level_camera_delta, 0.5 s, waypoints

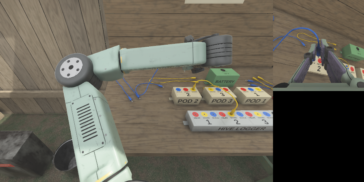R 217 257 502, 6 55 83, 93 -33 15, 11. Base. Head 0 40. Camera 502, 0 64 76, 100 0 0

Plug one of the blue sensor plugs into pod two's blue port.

R520570480543508537490
